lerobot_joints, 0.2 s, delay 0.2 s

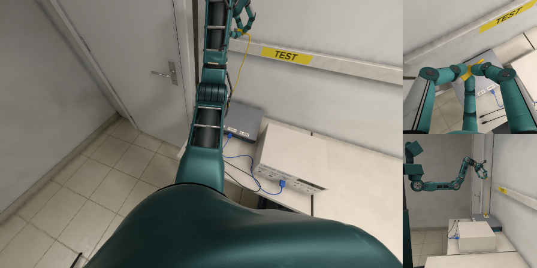R joints 25 82 79 -7 -92 147, 621 -335 1286, 24 -60 -77, -94 7 -35, 9, tips 0 -14 151, 10 6 151, -12 7 151. Torso joints 583. Base. Head -17 55. Camera 99 -21 1467, 55 -17 -82, -30 -96 0
{"j1.pos": 24.7, "j2.pos": 81.5, "j3.pos": 79.4, "j4.pos": -7.2, "j5.pos": -92.4, "j6.pos": 146.9, "grip.pos": 6, "thumb_x.pos": 0.0, "thumb_y.pos": -13.9, "thumb_z.pos": 150.9, "index_x.pos": 9.7, "index_y.pos": 5.6, "index_z.pos": 150.5, "middle_x.pos": -11.9, "middle_y.pos": 6.9, "middle_z.pos": 150.9, "t1.pos": 583.0, "forward.pos": 0.0, "left.pos": 0.0, "turn_left.pos": 0.0, "pan.pos": -17.2, "tilt.pos": 55.0}

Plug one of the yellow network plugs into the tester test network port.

{"j1.pos": 27.8, "j2.pos": 74.2, "j3.pos": 90.8, "j4.pos": -6.7, "j5.pos": -101.1, "j6.pos": 146.3, "grip.pos": 0, "thumb_x.pos": -1.0, "thumb_y.pos": -0.9, "thumb_z.pos": 143.9, "index_x.pos": 6.6, "index_y.pos": 6.5, "index_z.pos": 149.6, "middle_x.pos": 3.1, "middle_y.pos": -10.2, "middle_z.pos": 137.9, "t1.pos": 583.0, "forward.pos": 0.0, "left.pos": 0.0, "turn_left.pos": 0.0, "pan.pos": -17.0, "tilt.pos": 54.9}
